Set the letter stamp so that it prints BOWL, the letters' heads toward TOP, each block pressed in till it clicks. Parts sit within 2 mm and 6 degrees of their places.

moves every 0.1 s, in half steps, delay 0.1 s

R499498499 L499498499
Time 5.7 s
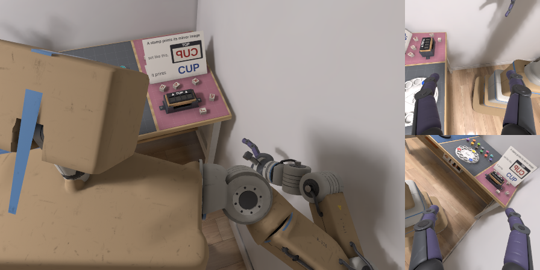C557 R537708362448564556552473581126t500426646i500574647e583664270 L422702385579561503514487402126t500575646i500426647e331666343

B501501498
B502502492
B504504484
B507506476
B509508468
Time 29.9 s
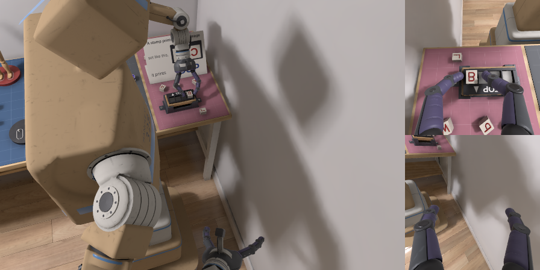C557 R533708305537565567593473475126t500426646i500574647e459664233 L503754470518580442405500469034t500525646i500475646e447669494

L512462489503502500500
L525468477507502502500
L547492463511502503500
L562518452515504505500e562514473
L557536456514504504500
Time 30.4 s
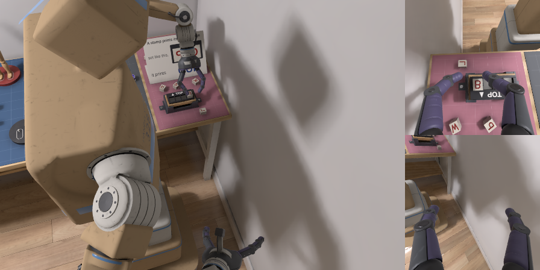C557 R532708305537565567593473475126t500426646i500574647e459664233 L509748466516583446404500471038t500527646i500473646e450667494

L543544467513502502500
L522540480
L508532490
L501518499
L499506501
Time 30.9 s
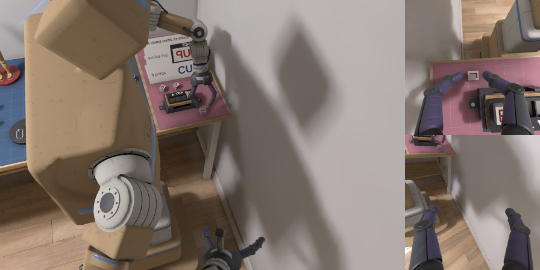C557 R533708305537565567593473475126t500426646i500574647e459664233 L519759458513587453404500472038t500527646i500473646e462672486

hold
hold
hold
hold
L496510498501500501500
L493522498
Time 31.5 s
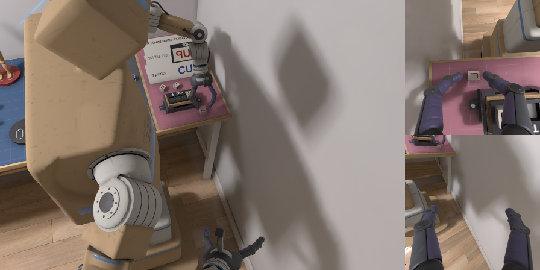C557 R533708305537565567593473475126t500426646i500574647e459664233 L519761458513587453404500472038t500527646i500473646e463673485

L494522500
L497516500
L499510499
L497506500t500496500i500504500
L499504501
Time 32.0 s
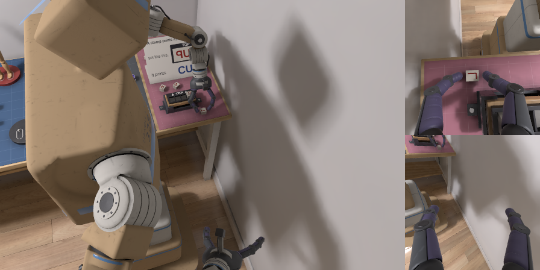C557 R533708305537565567593473475126t500426646i500574647e459664233 L518765458513588453404500472038t500527646i500473646e464675483

L499502499t500496500
L499500499t500496500i500504500
Lt500496500i500504500
Lt500496500i500504500
Lt500496500i500504500
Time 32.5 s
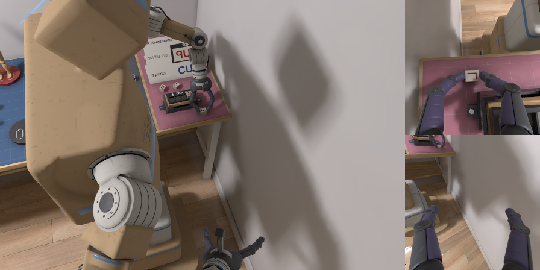C557 R533708305537565567593473475126t500426646i500574647e459664233 L518766458513588454404500472024t500520646i500479646e465675483

L497494500t500495498i500508497
L499486499t500483493i500525489
L500476492t500473486i500539478
L507476475t500471484i500541475
L512480457t500471484i500541475
L517484436
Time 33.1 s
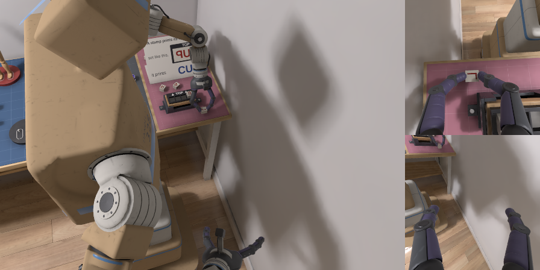C557 R533708305537565567593473475126t500426646i500574647e459664233 L519762454513588454404500472019t500517645i500481645e464675484

L521486425t500472485
L522488420
L521488425
L512492454
hold
